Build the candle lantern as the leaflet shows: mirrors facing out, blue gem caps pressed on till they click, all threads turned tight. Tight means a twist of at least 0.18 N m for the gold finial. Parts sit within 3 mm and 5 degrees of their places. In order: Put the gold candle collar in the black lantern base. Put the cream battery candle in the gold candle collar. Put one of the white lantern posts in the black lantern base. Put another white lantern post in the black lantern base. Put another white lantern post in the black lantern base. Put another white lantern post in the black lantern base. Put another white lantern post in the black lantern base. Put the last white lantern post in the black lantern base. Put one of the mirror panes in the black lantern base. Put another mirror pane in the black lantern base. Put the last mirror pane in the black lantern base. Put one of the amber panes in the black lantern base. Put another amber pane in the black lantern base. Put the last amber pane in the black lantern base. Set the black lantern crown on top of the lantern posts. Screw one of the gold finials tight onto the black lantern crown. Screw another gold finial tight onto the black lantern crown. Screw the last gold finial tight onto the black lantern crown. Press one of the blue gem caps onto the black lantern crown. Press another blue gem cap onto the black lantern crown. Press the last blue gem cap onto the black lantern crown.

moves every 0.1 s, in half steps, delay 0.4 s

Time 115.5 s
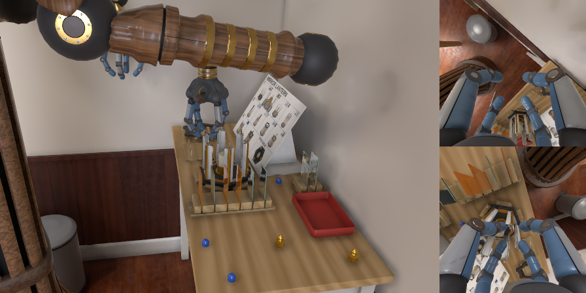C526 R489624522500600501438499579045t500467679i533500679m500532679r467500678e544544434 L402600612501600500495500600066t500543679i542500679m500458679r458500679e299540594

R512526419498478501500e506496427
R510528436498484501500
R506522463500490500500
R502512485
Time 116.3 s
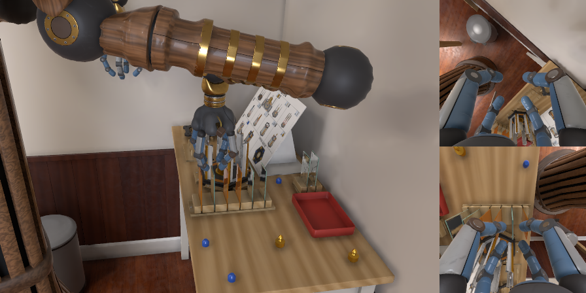C526 R494634492499600501418499557045t500467679i533500679m500532679r467500678e547544404 L402600612501600500495500600066t500543679i542500679m500458679r458500679e299540594

hold
hold
R499500498t500503500i497500500m500497500r502500500
R499504498t500505500i495500500m500495500r504500500
R499514496t500505500i494500500m500495500
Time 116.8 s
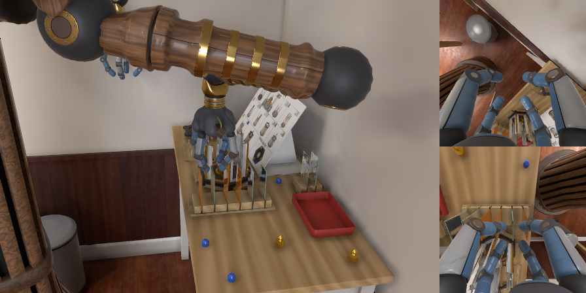C526 R494634492499600500418499557045t500467679i533500679m500532679r467500678e547544404 L402600612501600500495500600066t500543679i542500679m500458679r458500679e300540594

R498524494499500498500t500505500i494500500m500494500r504500500
R499526496t500504500r504500500
R499522498r504500500
R499512496500498500500t500501499i497500498m500497498r502500499
Rt500505498i491500496m500492496r507500497
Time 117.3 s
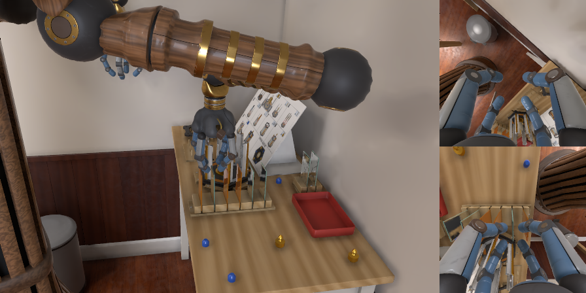C526 R494636492500600500418500557036t500472679i528500679m500528679r470500679e547546404 L402600612501600500495500600066t500543679i542500679m500458679r458500679e300540594

R499498498500500500500t500500501i499500500m501500500r502500500
Rt500499501i502500501m500502501
R501500498t500500501i502500502m500502502
Rt500505500i497500501m500497501r503500501
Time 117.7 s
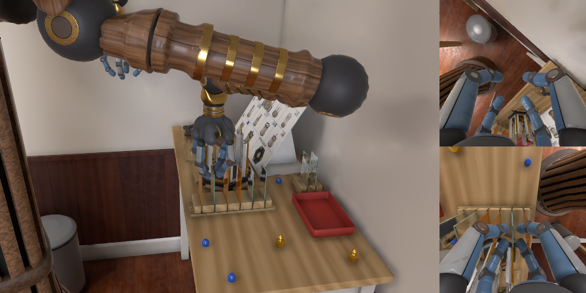C526 R493640491500600500418500557028t500476678i524500678m500524678r474500678e547548405 L402600612501600500495500600066t500543679i542500679m500458679r458500679e299540594

hold
Rt500505500i495500500m500495500r504500500
Rt500505500i494500500m500494500r505500500
Rt500505500i495500500m500495500r505500500
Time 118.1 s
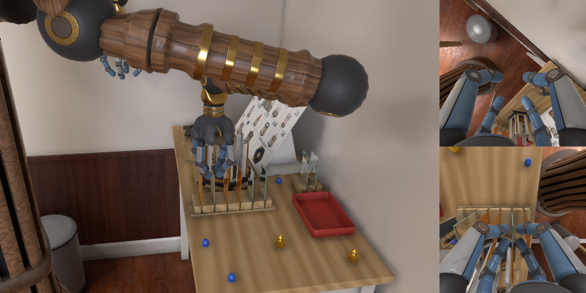C526 R494640492500600500418500557027t500477679i523500679m500523679r476500678e547548405 L402600612501600500495500600066t500543679i542500679m500458679r458500679e300540594

Rt500505500i494500500m500494500r505500500
Rt500505500i494500500m500494500r506500500
Rt500501500i499500500m500494500r506500500
Rt500500499i500500499m500499499r506500500
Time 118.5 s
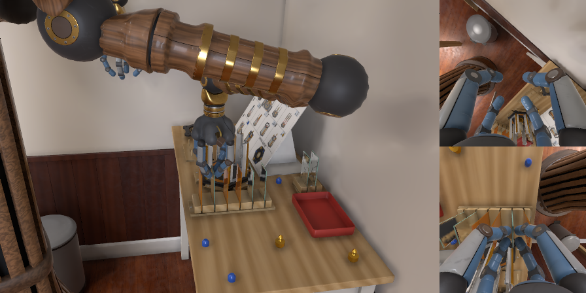C526 R494640492500600500418500557014t500484679i517500679m500518679r481500679e547548405 L402600612501600500495500600066t500543679i542500679m500458679r458500679e299540594

Rt500503499i495499498m499496498r502500499
Rt500509496i487499494m499489494r509501495
Rt500514493i480499489m499481489r516501489
Rt500516490i477499485m499477485r521501486
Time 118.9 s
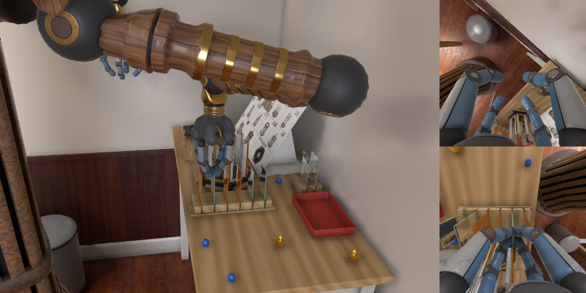C526 R494640492500600500418500557008t500486680i514501680m501513681r486500680e547548405 L402600612501600500495500600066t500543679i542500679m500458679r458500679e300540594

R499494498m499478486
R499474498i478498486r518501488
R499450498t500514492
R499422498e509450502
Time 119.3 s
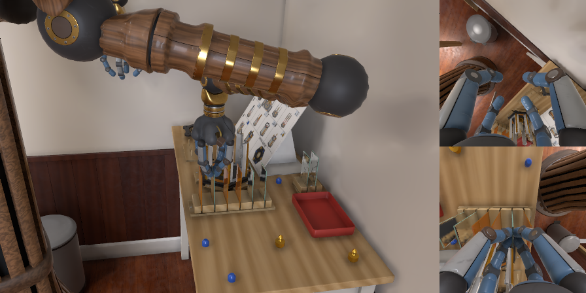C526 R494640492500600500418500557004t500488679i512501679m501512679r488499679e547548405 L402600612501600500495500600066t500543679i542500679m500458679r458500679e300540594

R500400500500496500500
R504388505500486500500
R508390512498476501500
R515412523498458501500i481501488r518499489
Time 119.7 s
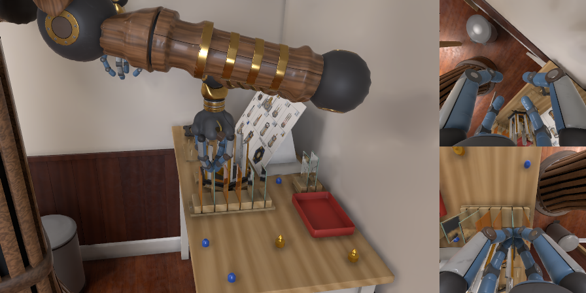C526 R494633492500600500418500557003t500489679i511501679m501511679r489499678e548541405 L402600612501600500495500600066t500543679i542500679m500458679r458500679e299540594

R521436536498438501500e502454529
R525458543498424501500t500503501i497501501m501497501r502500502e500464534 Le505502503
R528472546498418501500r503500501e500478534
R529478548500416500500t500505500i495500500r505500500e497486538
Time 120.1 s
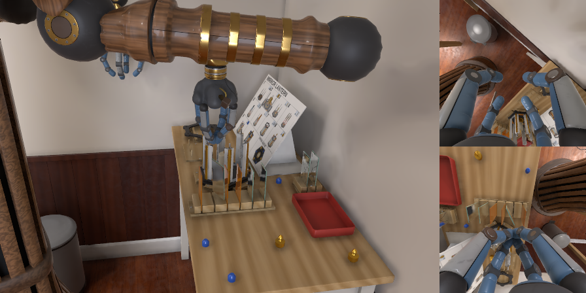C526 R495609494501600500410501544000t500491678i509499678m499509678r490500677e549527407 L402600612501600500495500600066t500543679i542500679m500458679r458500679e299540594

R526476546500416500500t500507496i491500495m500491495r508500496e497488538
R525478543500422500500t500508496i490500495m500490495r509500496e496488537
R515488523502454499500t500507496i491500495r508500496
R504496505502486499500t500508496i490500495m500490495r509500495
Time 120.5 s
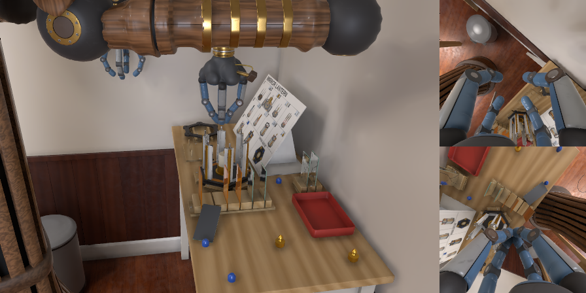C526 R501600504501600498401500487003t500489681i512500681m500512681r488500681e549521414 L402601612501600500495500600066t500543679i542500679m500458679r458500679e300540594

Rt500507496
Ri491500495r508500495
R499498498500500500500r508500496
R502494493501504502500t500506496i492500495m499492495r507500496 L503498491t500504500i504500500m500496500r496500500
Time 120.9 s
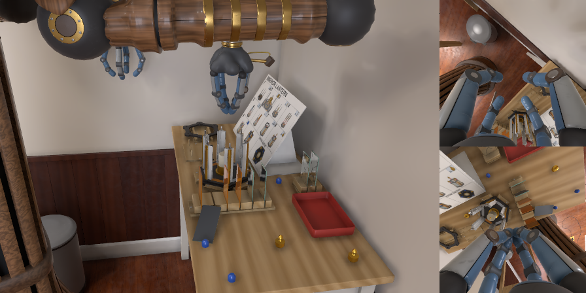C526 R505597512501600498417500445002t500490681i511500681m500511681r489500681e549519418 L402600612501600500495500600066t500543679i542500679m500458679r458500679e299540594

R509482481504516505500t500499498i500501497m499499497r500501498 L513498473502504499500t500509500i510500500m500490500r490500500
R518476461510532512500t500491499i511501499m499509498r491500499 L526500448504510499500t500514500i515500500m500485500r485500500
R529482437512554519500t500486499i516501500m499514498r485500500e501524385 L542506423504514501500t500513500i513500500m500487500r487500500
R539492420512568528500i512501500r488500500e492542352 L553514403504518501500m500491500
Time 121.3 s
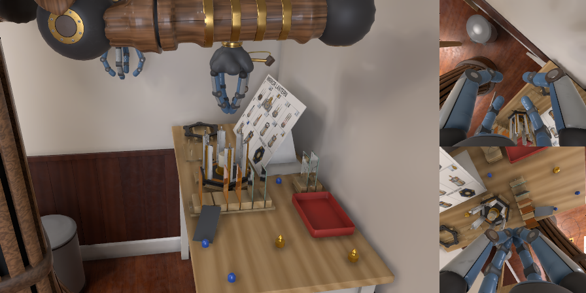C526 R505597512501600498417500445002t500490681i511500681m500511681r488500680e549519418 L402600612501600500495500600066t500543679i543500679m500458679r458500679e300540594

R544498416512572532500i507500500e479556344 L557520396504520499500i504500500r496500500
R544504416508574535500m501503501e465556348 L559524395504520499500
R542508417504574541500e453556357 L557526396504520501500
R542510417499572544500i500499500 L559526395504520501500
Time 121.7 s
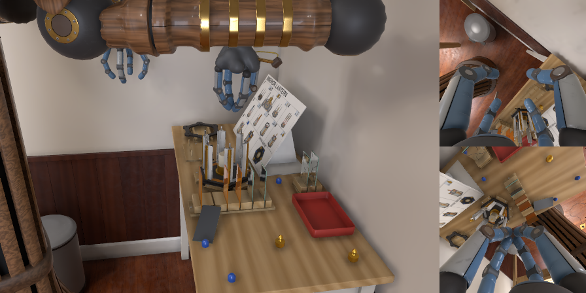C526 R510593502491599507404493474020t500479679i521501679m499520678r479500679e548525393 L409602599501600502504498600095t500558679i557500679m500443679r443500679e307542599

R542508417495572547500i499499500r501500500 L560526393504520499500
R542512417491568548500e437550400 L559528391504520499500
R540512417490564549500e440536416 L557526391504520501500
R537514422486560550500e447528432 L558528393504520501500
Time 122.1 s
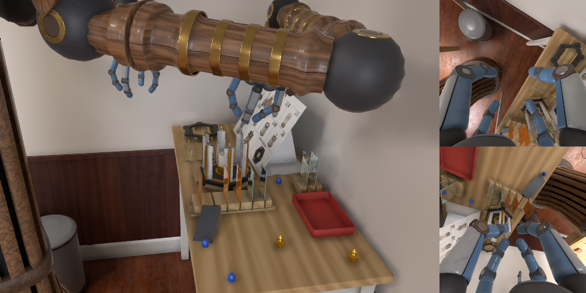C526 R519594484471593524411465528030t500475679i525501679m499525679r475500679e538537360 L422607576501600507519493598099t500560679i559500679m500441679r441500679e328546608

R533516428484554551500e456522450 L557528396504520501500
R525516438485546548500e464520463 L553526399504520501500
R517518451485538542500e474516476 L553524403504520501500
R509518466487528533500 L553524403504518501500
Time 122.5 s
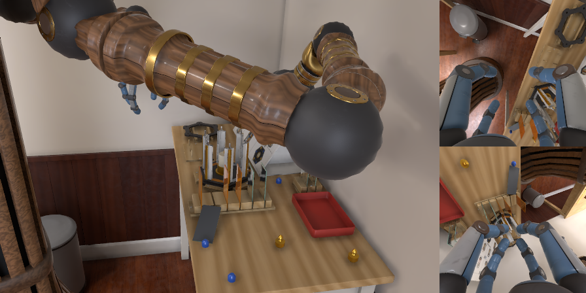C526 R528596466454580538456442568030t500475679i524500679m500525679r476500679e523546340 L436614552502599510534489593099t500560679i559500679m500441679r441500679e361553612

R499514484491516519500 L552526401504518501500
R493508498496506507500 L552526401504520501500
R492504502 L555526398504520501500
L557526396504520501500
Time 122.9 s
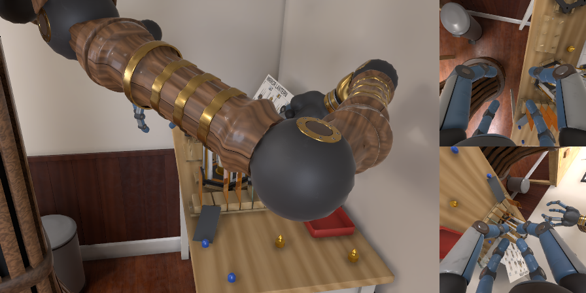C526 R533600454443567548503443582030t500475679i524500679m500525679r476500679e516550332 L449620529502599515548486587099t500560679i559500679m500441679r441500679e396559605

L557526396504520501500
L557528396504520501500e606504406
L555532398504520501500e606470406
L554536402504518501500e602448407
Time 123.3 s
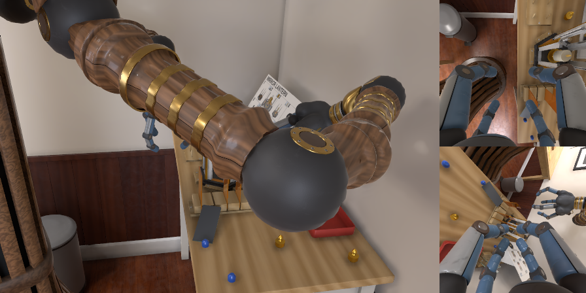C526 R533602453441564549510446583030t500475679i524500679m500525679r476500679e515551332 L462626507503598519561483578099t500560679i559500679m500441679r441500679e427564588

L553540411502518501500e585454406
L551546418502518501500e563482408
L548554429502516499500e542508417
R494498502 L543566441502514499500e526524427
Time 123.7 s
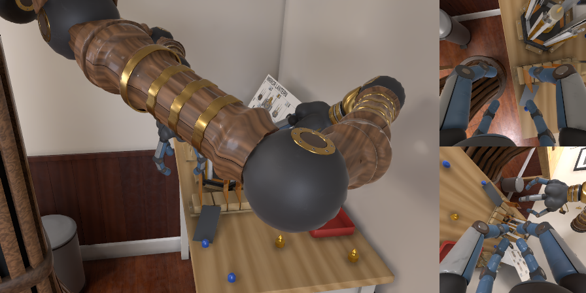C526 R533602453441564549510446583030t500475679i524500679m500525679r476500679e515551332 L475633483503597523572481567099t500560679i559500679m500441679r441500679e451559565

L533570465500510500500e512530449
L521568487499506498500e500528473
L510548499
L502522506498502499500
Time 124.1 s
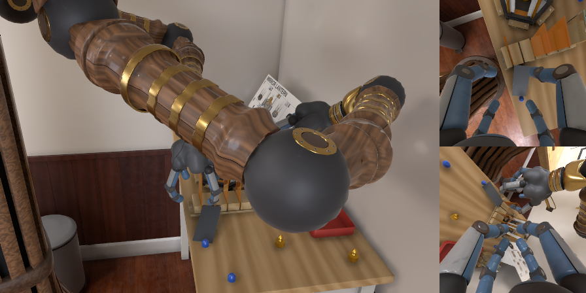C526 R533602453441564549510446583030t500475679i524500679m500525679r476500679e515551332 L486645465504596527580481556099t500560679i559500679m500441679r441500679e462559544

L500506506
hold
hold
hold
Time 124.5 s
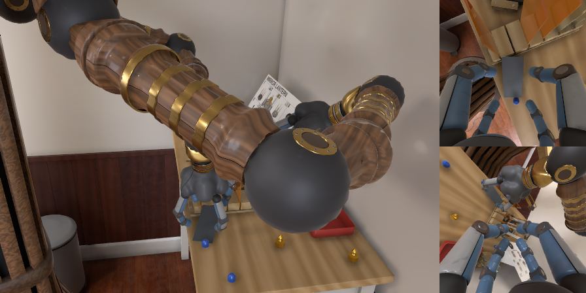C526 R533602453441564549510446583030t500475679i524500679m500525679r476500679e515551332 L490658462505596527583481553099t500560679i559500679m500441679r441500679e462563540

hold
R496498501 L497498503
R495498504 L495500506
hold
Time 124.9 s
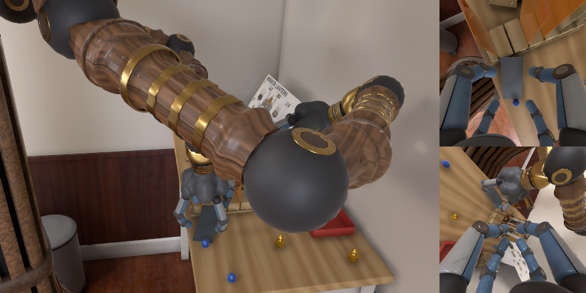C526 R533602453441564549510446583030t500475679i524500679m500525679r476500679e515551332 L490658462505596527583481553099t500560679i559500679m500441679r441500679e462563541

L496498501
R496498501
hold
L498502501
L497512505498500501500
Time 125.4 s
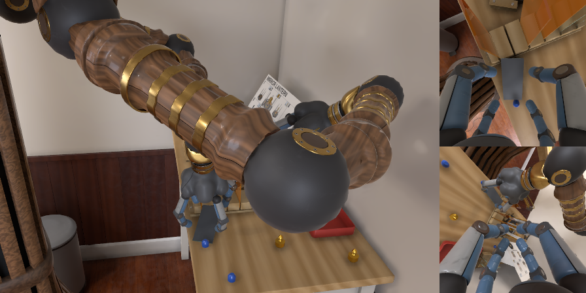C526 R532602453441564549510446583030t500475679i524500679m500525679r476500679e515551332 L490658463505596527583481553099t500560679i559500679m500441679r441500679e462563542

L498522507496498499500
L500528508496498499500
L500526508
L500522506498500501500
L497516505
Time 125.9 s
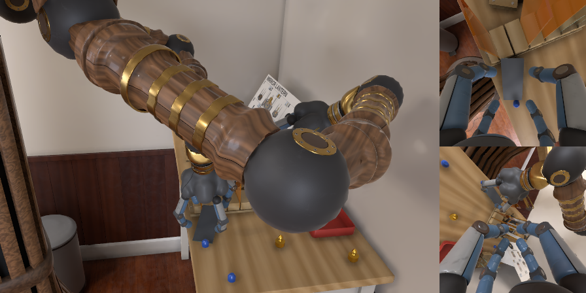C526 R532602453441564549510446583030t500475679i524500679m500525679r476500679e515551332 L490660464505596526583482553099t500560679i559500679m500441679r441500679e461565543

L497512505
L497508503
L496504501
L498502501
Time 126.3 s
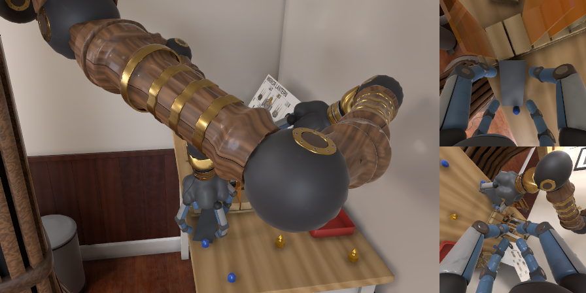C526 R532602453441564549510446583030t500475679i524500679m500525679r476500679e515551332 L491666465504597524582483554099t500560679i559500679m500441679r441500679e459568544

hold
hold
L498500501496500499500
L498502501494500500500
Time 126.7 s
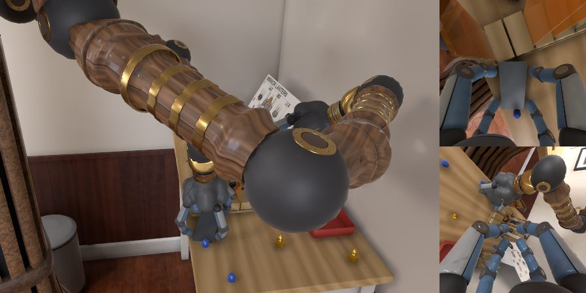C526 R532602453441564549510446583030t500475679i524500679m500525679r476500679e515551332 L491668465504597524583483554099t500560679i559500679m500441679r441500679e459569544

hold
Lm499500500
hold
hold
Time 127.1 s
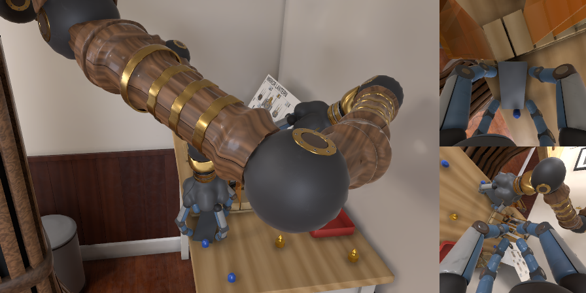C526 R532602453441564549510446583030t500475679i524500679m500525679r476500679e515551332 L491668465504598521583485554099t500560679i559500679m501441679r441500679e458569545

Lt500494500i495500500m499505500r505500500
hold
Lt500494500i495500500m500505500r505500500
Lt500494500i495500500m500505500r505500500
Lt500494500i495500500m500505500r505500500
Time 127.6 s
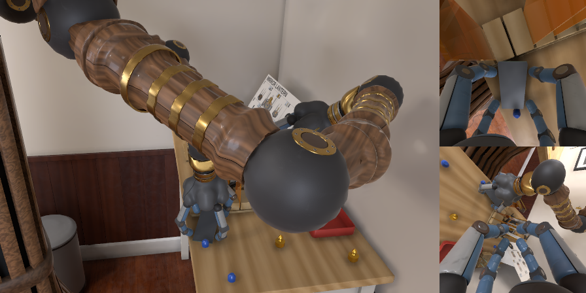C526 R532602453441564549510446583030t500475679i524500679m500525679r476500679e515551332 L491668465504598521583485554097t500559679i558500679m500441679r442500679e458569545

Lt500499500i495500500m500505500r505500500
Lt500498500i499501500m500501500r501500500
Lt500494498i492501498m500507498r507499498
Lt500488496i486501496m499513496r513499496
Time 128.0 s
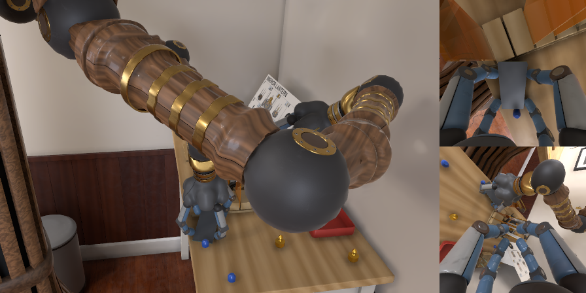C526 R532602453441564549510446583030t500475679i524500679m500525679r476500679e515551332 L491668465504598521583485554084t500551679i553499679m500447679r448500679e458569545

Lt500485495i480501493m499518494r518499494
L499496502i482503494m498516495
L497490503i483506495m496513497r511496497
L497486503i486510496m495508498r507495498
L497482503t500493498i492506498m497507498r507497498
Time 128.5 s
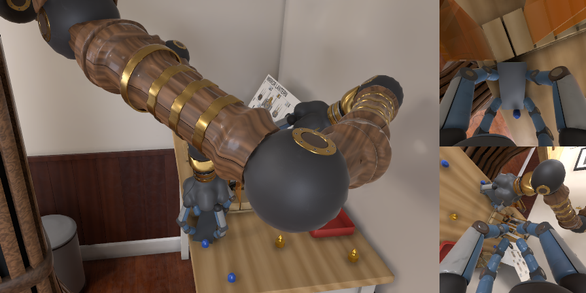C526 R532602453441564549510446583030t500475679i524500679m500525679r476500679e515551332 L491668465504598521583485554075t500548678i549496678m502453677r455502677e458569545

L498478501498500501500t500494499i492504498m498509498r510497497
L498474499t500493499i491504498m498510498r511497497e507484502
L497476497t500492498i489504497m497511497r512497496
L499482496
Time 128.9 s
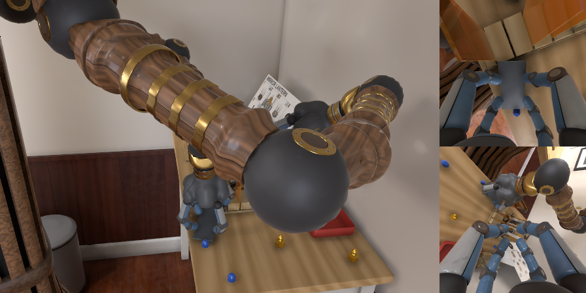C526 R532602453441564549510446583030t500475679i524500679m500525679r476500679e515551332 L491665466504598521583485554065t500542677i541496676m502457676r457503677e458568546

L499490496
L498496499
hold
L496498501
